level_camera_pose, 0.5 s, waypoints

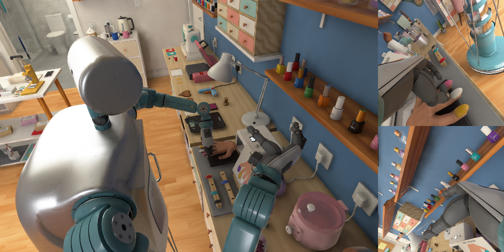R 184 380 484, -7 -14 99, 99 9 9, 96, tips 15 -12 123, 21 106 124, 4 106 125. L 19 796 848, -1 100 3, -19 -3 98, 8, tips 18 -29 106, 19 -61 106, 6 -44 64. Base. Camera 863, -5 59 81, 100 9 0
R546595371493486599599509509096t500500500i500500500m500500500 L505699462499600503481497598008t500500500i500500500m500500500 B500500500

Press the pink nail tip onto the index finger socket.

L505703460499600501482499598008t500499500i499497502m500501508
